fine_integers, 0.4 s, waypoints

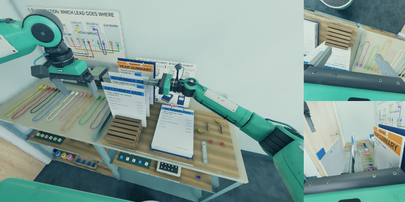R 632 121 314, 9 100 0, 100 -9 0, 4. L 435 324 379, 0 0 -100, 0 100 0, 110. Base. Camera 136 14 679, 70 11 -70, 16 -99 0
63218,12073,31440,-12775,-11656,-12749,358,43502,32408,37890,2,-31396,24,11000,0,0,0

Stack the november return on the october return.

63248,11677,32117,-12765,-11661,-12749,0,43502,32418,37886,6,-31391,12,11000,9,-8,0
